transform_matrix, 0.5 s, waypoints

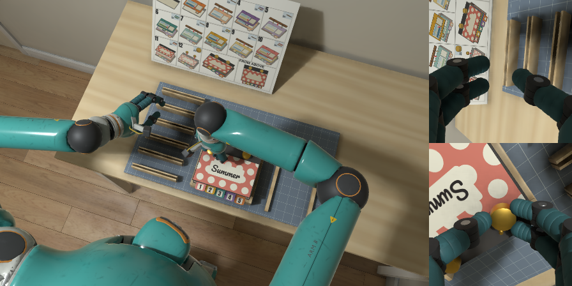R 421 -26 915, 0 0 -100, 54 84 0, 16, tips 0 -17 145, 12 17 147, -12 17 146. L 467 147 976, 69 -33 -64, -69 -2 -73, 20, tips 0 19 146, 12 -18 147, -12 -18 147. Base. Camera 165 -121 1839, 29 10 -95, 31 -95 0
right matrix: -0.841 0.541 -0.001 0.421 0.541 0.841 0.000 -0.026 0.001 0.000 -1.000 0.915; gripper: 0.016; thumb: 0.000 -0.017 0.145; index: 0.012 0.017 0.147; middle: -0.012 0.017 0.146
left matrix: -0.223 -0.686 0.693 0.467 -0.945 -0.022 -0.326 0.147 0.238 -0.727 -0.644 0.976; gripper: 0.020; thumb: 0.000 0.019 0.146; index: 0.012 -0.018 0.147; middle: -0.012 -0.018 0.147
base: 0.000 0.000 0.000

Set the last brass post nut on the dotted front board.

right matrix: -0.840 0.542 -0.001 0.441 0.542 0.840 0.001 -0.043 0.001 0.000 -1.000 0.910; gripper: 0.002; thumb: 0.000 -0.008 0.142; index: 0.012 0.010 0.145; middle: -0.012 0.011 0.145
left matrix: -0.223 -0.685 0.693 0.467 -0.945 -0.023 -0.327 0.147 0.240 -0.728 -0.642 0.975; thumb: 0.000 0.020 0.146
